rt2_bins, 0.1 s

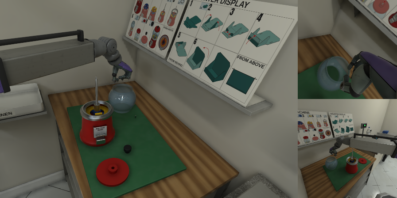R 913 -29 199, -5 6 -100, 98 -20 -6, 4, tips 17 31 104, 18 65 105, 6 36 87, -9 32 78, -18 32 70. Base. Camera 203 -587 646, 76 40 -51, 53 -84 12

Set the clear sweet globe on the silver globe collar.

0 136 131 125 124 127 122 243 128 128 128 128 128 128 128 128 128 128 128 128 128 128 128 128 128 128
